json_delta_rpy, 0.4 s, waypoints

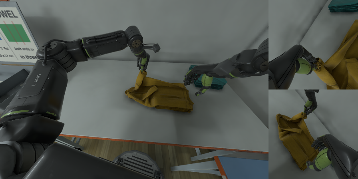R 425 -148 180, -1 0 -100, 85 52 -1, 49, tips 15 15 124, 21 79 125, 4 79 125, -12 80 121, -28 82 109. L 575 94 129, -9 2 -100, -95 29 9, 0, tips 15 -39 125, 21 -52 126, 5 -51 126, -12 -47 121, -28 -49 109. Base. Camera 99 21 459, 65 18 -73, 27 -96 0

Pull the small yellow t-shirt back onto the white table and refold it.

{"right": {"position": {"x": 10.3, "y": 42.2, "z": -8.0}, "rotation": {"roll": -0.1, "pitch": 0.2, "yaw": 5.6}, "grip": 0.52, "thumb": {"thumb_x": 0.1, "thumb_y": -0.1, "thumb_z": 0.0}, "index": {"index_x": 0.0, "index_y": 0.1, "index_z": 0.0}, "middle": {"middle_x": 0.0, "middle_y": 0.1, "middle_z": 0.0}, "ring": {"ring_x": 0.0, "ring_y": 0.2, "ring_z": 0.0}, "little": {"little_x": 0.0, "little_y": -0.8, "little_z": -0.1}}, "left": {"position": {"x": 11.6, "y": 13.6, "z": 5.4}, "thumb": {"thumb_x": 4.9, "thumb_y": -35.7, "thumb_z": -18.5}, "index": {"index_x": -2.4, "index_y": 21.3, "index_z": -10.1}, "middle": {"middle_x": 0.2, "middle_y": 10.5, "middle_z": -5.5}, "ring": {"ring_x": 0.0, "ring_y": -0.1, "ring_z": -0.3}, "little": {"little_x": 0.1, "little_y": 0.0, "little_z": 0.0}}}
